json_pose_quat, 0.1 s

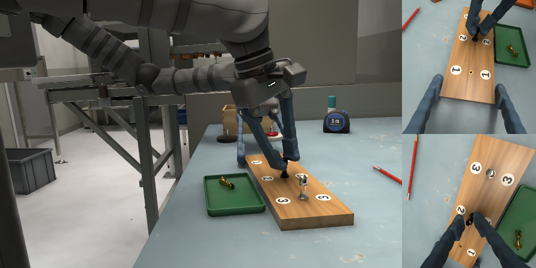R 709 101 835, 23 19 -95, -56 -77 -29, 18. L 656 224 802, 28 -65 -71, -92 -40 0, 100. Camera 778 -446 1009, -37 90 -22, 93 37 -7
{"right": {"position": [0.709, 0.101, 0.835], "rotation": [0.128, -0.938, 0.311, -0.079], "gripper": 0.018}, "left": {"position": [0.656, 0.224, 0.802], "rotation": [0.211, 0.773, -0.505, 0.321], "gripper": 0.100}}

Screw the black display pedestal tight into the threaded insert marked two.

{"right": {"position": [0.709, 0.100, 0.835], "rotation": [0.107, -0.988, 0.037, -0.109]}, "left": {"position": [0.657, 0.224, 0.802], "gripper": 0.091}}
